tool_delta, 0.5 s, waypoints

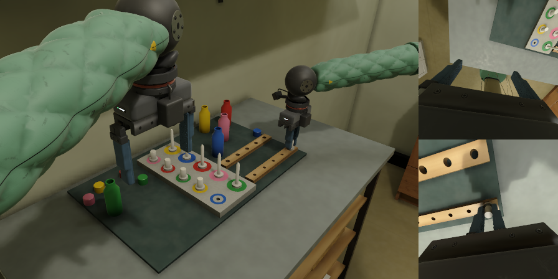R 266 569 932, 0 100 0, 68 0 73, 17. L -76 308 453, 0 100 0, 67 0 74, 110. Base. Camera 610, 1 51 86, 100 -1 0

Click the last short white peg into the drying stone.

R500500485500500500483 L500500500500500500500 B500500500
